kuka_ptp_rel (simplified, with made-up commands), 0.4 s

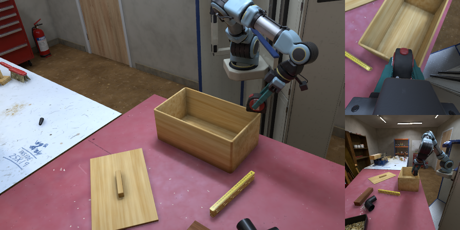R joints 37 42 63 93 123 -99 -30, 654 -220 237, -22 -50 -84, -91 41 0, 32. Torso joints 740. Camera 1619 -560 896, -82 3 -57, 9 99 -8

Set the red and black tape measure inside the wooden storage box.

PTP_REL {A1 12.97, A2 -5.34, A3 0.82, A4 9.00, A5 2.87, A6 5.03, A7 0.77}
GRIP(0.5)
